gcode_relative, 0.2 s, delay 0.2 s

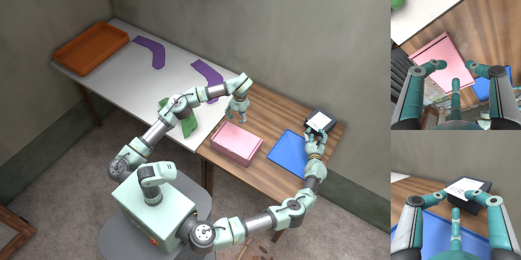R 823 -306 82, 88 46 -9, 36 -79 -49, 40, tips 0 -28 147, 24 14 147, -24 14 147. L 605 13 174, 4 0 -100, 100 8 4, 41, tips 0 29 147, 25 -15 147, -25 -14 147. Base. Camera -208 -428 1345, 43 38 -81, 64 -77 -2

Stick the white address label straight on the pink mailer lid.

T1 G91 G1 X9.0 Y4.8 Z-0.6 A0.0 B0.0 C0.0 S24.3
T1 M100 (thumb) 0.0 3.0 0.0
T1 M100 (index) -3.1 -1.6 0.0
T1 M100 (middle) 2.5 -1.5 0.0
T2 G91 G1 X0.0 Y0.0 Z0.0 A0.0 B0.0 C0.0 S41.5
